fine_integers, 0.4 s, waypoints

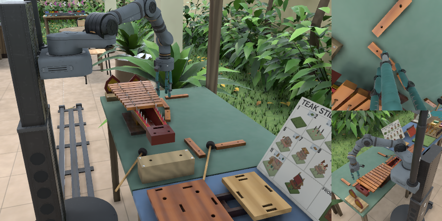R 558 228 69, 0 -1 -100, 100 -2 0, 56. Base. Camera 84 -1299 614, 28 88 -38, 95 -30 0
55770,22763,6912,22466,21922,-141,5583,0,0,0

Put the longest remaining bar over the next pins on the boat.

55803,22636,2088,22562,21784,29,5583,-1,23,1
